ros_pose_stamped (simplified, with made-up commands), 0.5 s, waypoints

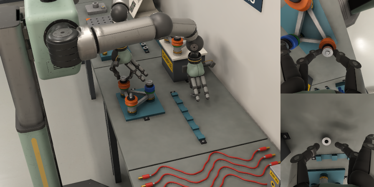R 626 1 47, 1 0 -100, 1 -100 0, 41, tips 0 -30 145, 23 101 131, 0 29 146, -23 100 131. L 318 104 118, 0 0 -100, -85 53 0, 27, tips 0 24 145, 23 -103 129, 0 -21 147, -23 -102 129. Base. Camera 45 -1434 1067, 18 81 -56, 96 -26 -6
right_pose: {position: {x: 0.6263, y: 0.0011, z: 0.0472}, orientation: {x: 1.000, y: 0.005, z: 0.004, w: 0.002}}
right_gripper: {position: 0.0415}
right_thumb: {thumb_x: 0.0000, thumb_y: -0.0305, thumb_z: 0.1446}
right_index: {index_x: 0.0230, index_y: 0.1006, index_z: 0.1310}
right_middle: {middle_x: 0.0000, middle_y: 0.0287, middle_z: 0.1461}
right_ring: {ring_x: -0.0230, ring_y: 0.1005, ring_z: 0.1311}
left_pose: {position: {x: 0.3184, y: 0.1044, z: 0.1180}, orientation: {x: -0.484, y: 0.875, z: -0.002, w: 0.001}}
left_gripper: {position: 0.0271}
left_thumb: {thumb_x: 0.0000, thumb_y: 0.0242, thumb_z: 0.1452}
left_index: {index_x: 0.0230, index_y: -0.1026, index_z: 0.1291}
left_middle: {middle_x: 0.0000, middle_y: -0.0206, middle_z: 0.1469}
left_ring: {ring_x: -0.0230, ring_y: -0.1024, ring_z: 0.1294}
base: {forward: 0.0000, left: 0.0000, turn_left: 0.000}

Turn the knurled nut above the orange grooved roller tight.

right_pose: {position: {x: 0.6263, y: 0.0012, z: 0.0471}, orientation: {x: 1.000, y: 0.005, z: 0.004, w: 0.002}}
right_gripper: {position: 0.0410}
right_thumb: {thumb_x: 0.0000, thumb_y: -0.0302, thumb_z: 0.1446}
right_index: {index_x: 0.0230, index_y: 0.1035, index_z: 0.1290}
right_middle: {middle_x: 0.0000, middle_y: 0.0285, middle_z: 0.1461}
right_ring: {ring_x: -0.0230, ring_y: 0.1039, ring_z: 0.1277}
left_pose: {position: {x: 0.3183, y: 0.1037, z: 0.1183}, orientation: {x: -0.251, y: 0.968, z: -0.001, w: 0.004}}
left_gripper: {position: 0.0088}
left_thumb: {thumb_x: 0.0000, thumb_y: 0.0060, thumb_z: 0.1390}
left_index: {index_x: 0.0230, index_y: -0.0945, index_z: 0.1358}
left_middle: {middle_x: 0.0000, middle_y: 0.0021, middle_z: 0.1375}
left_ring: {ring_x: -0.0230, ring_y: -0.0937, ring_z: 0.1360}
base: {forward: 0.0000, left: -0.0001, turn_left: 0.000}
